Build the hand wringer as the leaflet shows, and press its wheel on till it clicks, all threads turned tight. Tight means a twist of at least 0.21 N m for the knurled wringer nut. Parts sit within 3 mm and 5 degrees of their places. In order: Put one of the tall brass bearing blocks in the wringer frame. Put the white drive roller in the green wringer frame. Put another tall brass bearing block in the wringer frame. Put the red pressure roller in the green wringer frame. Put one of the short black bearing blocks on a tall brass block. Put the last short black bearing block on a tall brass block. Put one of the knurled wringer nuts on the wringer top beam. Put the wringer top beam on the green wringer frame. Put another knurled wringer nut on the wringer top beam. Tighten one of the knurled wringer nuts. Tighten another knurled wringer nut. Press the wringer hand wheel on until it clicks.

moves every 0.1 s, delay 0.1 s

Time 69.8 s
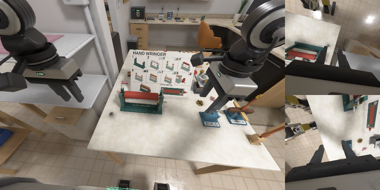C548 R558563297500600501511499599057e622509258 L446560301500600500401500510034e380517274 E504548

R521492486
R511496493
hold
hold
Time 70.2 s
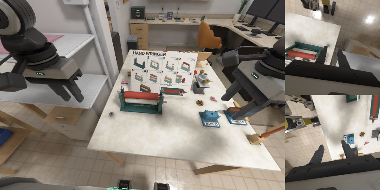C548 R566560291500600500511500599057e625512251 L446560301500600500401500510034e380517274 E504548

hold
hold
B499500499
R500500500 B496500494
B492500484
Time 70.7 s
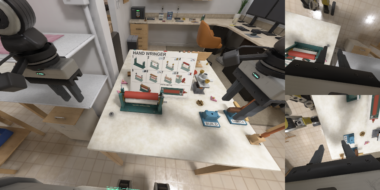C548 R566560291500600500511500599057e625512250 L446560301500600500401500510034e381517274 E504548

B486500473
R501500499 L501499499 B481501464
L501499499 B476501455
B471501447
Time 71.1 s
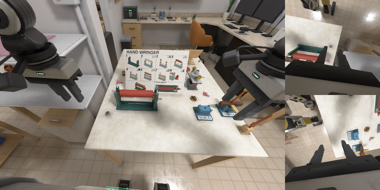C548 R566560291500600500511500599057e625512247 L446560301500600500401500510034e381517275 E504548

R500500499 B467502439
L501500500 B465502433
R500499499 B462503428
B460503424
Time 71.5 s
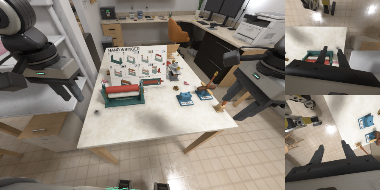C548 R566560291500600500511500599057e626512245 L446560301500600500401500510034e382517276 E504548

B458503421
R500500499 B458503420
B458503420
B459503421
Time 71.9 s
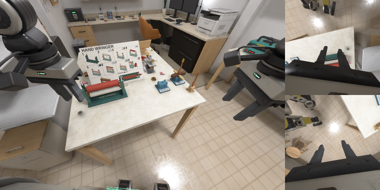C548 R566560291500600500511500599057e626512244 L446560302500600500401500510034e382517276 E504548

B460503423
B462503427
B464502433
B467502439
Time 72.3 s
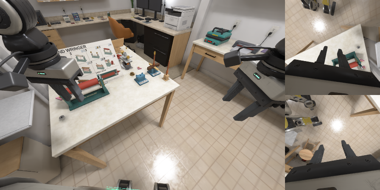C548 R566560291500600500511500599057e626512246 L446560302500600500401500510034e382517275 E504548

B472502446
R499500501 L499500500 B476501454
B481500463
B486500473
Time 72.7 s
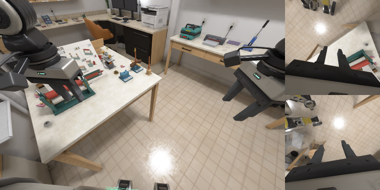C548 R566560291500600500511500599057e626512248 L446560301500600500401500510034e381517275 E504548

B491500483
R499500502 B496500492
L499500500 B503500495
B511500491
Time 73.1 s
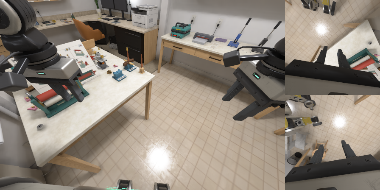C548 R566560292500600500511500599057e625512251 L446560301500600500401500510034e381517275 E504548

B519500482
B527499473
B535499466
R501500500 L501501502 B542499459
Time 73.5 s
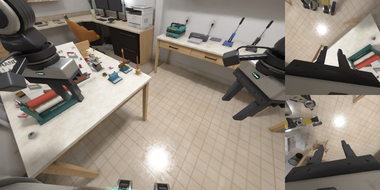C548 R566559292500600500511500599057e626512252 L446560301500600501401500510034e381517278 E504548

L501501502 B548498453
B554497447
B559497443
B563496438
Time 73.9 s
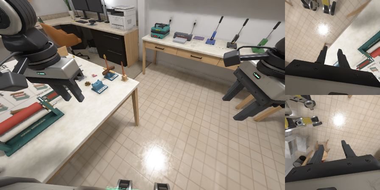C548 R566559291500600500511500599057e626512251 L446560302500600500401500510034e382517281 E504548

B566496435
R501501500 B569496433
B570496431
B570495431
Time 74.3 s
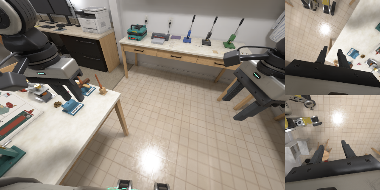C548 R566559291500600500511500599057e626512251 L446560301500600500401500510034e383517281 E504548

B570495431
B569496433
B566496435
B563496438
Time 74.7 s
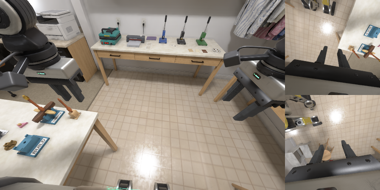C548 R566560291500600500511500599057e626512251 L446560301500600500401500510034e382517280 E504548

B559497442
B554497448
B548498454
B541498460
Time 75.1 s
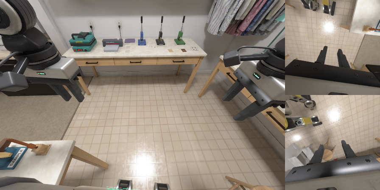C548 R566560291500600500511500599057e626512251 L446560301500600500401500510034e382517278 E504548

B534499466
B527499473
B519500481
R499499500 L499500499500500500500 B510500490
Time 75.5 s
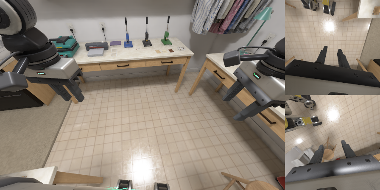C548 R566560291500600500511500599057e625512250 L446560301500600500401500510034e381517275 E504548

L499499498 B504500497
B503500503
B507500509
B513501514
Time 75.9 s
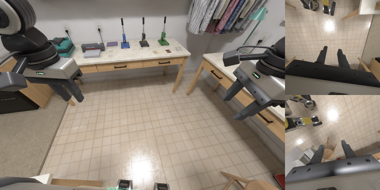C548 R566559292500600500511500599057e625512252 L446560301500600500401500510034e380517274 E504548

B519501518
B523500522
B527500527
L500500500 B532501532
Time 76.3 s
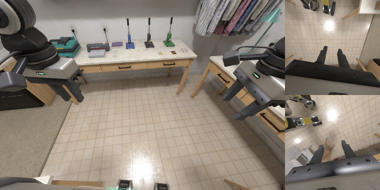C548 R566559292500600500511500599057e625512254 L446560301500600500401500510034e380517274 E504548

R499501501 B536501536
L499501501 B540502540
B544502544
B548502548
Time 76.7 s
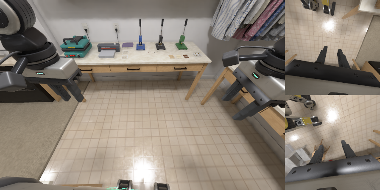C548 R566560292500600500511500599057e624512256 L446560301500600500401500510034e379517275 E504548

B551502552
B554503556
L499500500 B558503559
R499499501 B561503562
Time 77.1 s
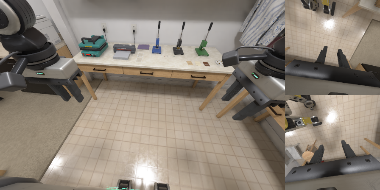C548 R566560292500600500511500599057e624512257 L446560301500600500401500510034e379517275 E504548

B564504564
B566504567
R499500500 B568505569
B569505571
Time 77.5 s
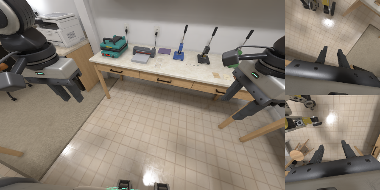C548 R566559292500600500511500599057e624512258 L446560301500600500401500510034e379517274 E504548

B571505572
B573505574
B574505575
L499501500 B574505576
